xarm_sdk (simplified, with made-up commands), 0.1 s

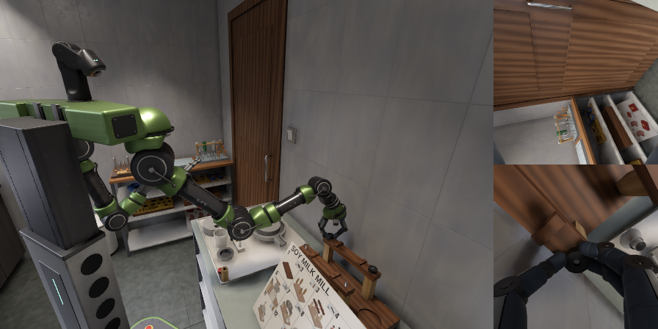R 495 -730 173, 0 1 -100, -29 96 1, 16, tips 0 -18 143, 12 12 144, -12 18 145. L 598 57 251, 90 -28 -33, -30 14 -94, 126, tips 0 103 127, 12 -102 129, -12 -102 129. Base. Camera -381 -787 805, 83 43 -36, 46 -89 -1
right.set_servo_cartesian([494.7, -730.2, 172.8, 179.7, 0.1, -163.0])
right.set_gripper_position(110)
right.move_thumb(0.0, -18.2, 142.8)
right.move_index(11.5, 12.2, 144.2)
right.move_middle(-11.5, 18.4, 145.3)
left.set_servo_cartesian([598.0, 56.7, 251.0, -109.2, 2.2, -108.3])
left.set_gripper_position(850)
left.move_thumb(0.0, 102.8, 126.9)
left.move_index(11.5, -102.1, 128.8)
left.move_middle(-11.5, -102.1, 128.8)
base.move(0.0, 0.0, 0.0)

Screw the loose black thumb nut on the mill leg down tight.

right.set_servo_cartesian([495.5, -729.3, 173.5, 180.0, -0.2, -194.3])
right.set_gripper_position(9)
right.move_thumb(0.0, 1.3, 134.4)
right.move_index(11.5, -1.3, 139.2)
right.move_middle(-11.5, -1.8, 137.8)
left.set_servo_cartesian([598.4, 57.5, 250.7, -109.2, 2.1, -108.2])
left.move_thumb(0.0, 102.8, 127.1)
left.move_index(11.5, -102.4, 128.6)
left.move_middle(-11.5, -102.4, 128.6)
